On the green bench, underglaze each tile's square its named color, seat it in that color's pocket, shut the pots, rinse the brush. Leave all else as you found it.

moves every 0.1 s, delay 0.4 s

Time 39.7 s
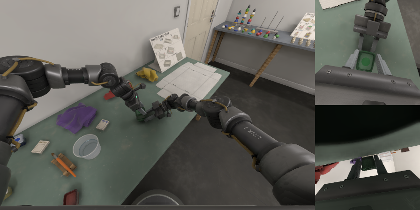C548 R478657360413542473529500404038e559591320 L480638361541590512529500404050e402553321 E500548

hold
hold
hold
hold
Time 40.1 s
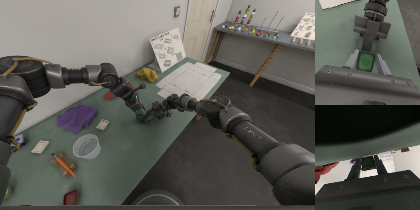C548 R478657360413542473529500404049e559591319 L480638361541590512529500404050e402553321 E500548

R502499500 L498500500
R510494502 L487500502
R519487505 L472500503
R522479507 L458506505
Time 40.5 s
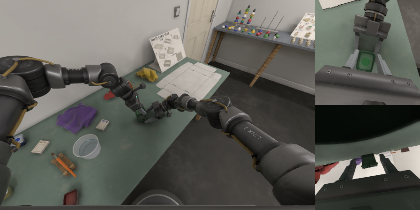C548 R478657360413542473529500404069e559591319 L480638361541590512529500404050e402553321 E500548

R521474507 L451515506
R518472505 L458529505
R514474504 L471538504
R509483502 L486538502
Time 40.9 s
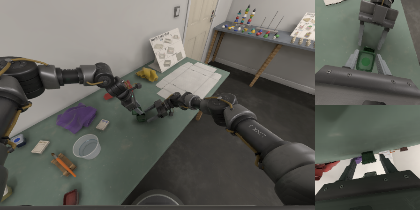C548 R484653362413542474529500404069e566587321 L470638362541590512529500404050e395553318 E500548

L496531501
L500523500
R499499500500500500500 L500516499
L500507500
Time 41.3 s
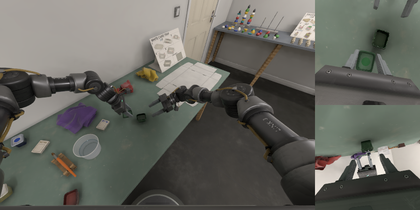C548 R490643364413542474529500404069e575579324 L457652364541590512529500404050e389561315 E500548

L500502500500500500520
hold
hold
hold
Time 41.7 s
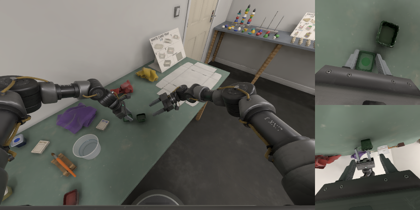C548 R490643364413542474529500404069e575578324 L457659364541590512529500404050e391566315 E500548

hold
hold
hold
hold
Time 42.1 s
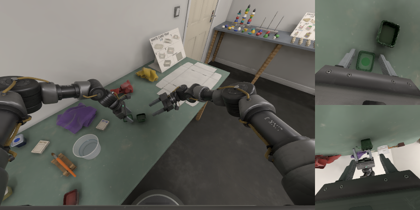C548 R490643364413542474529500404069e575578324 L457659364541590512529500404070e391566315 E500548

R501501500
hold
hold
hold
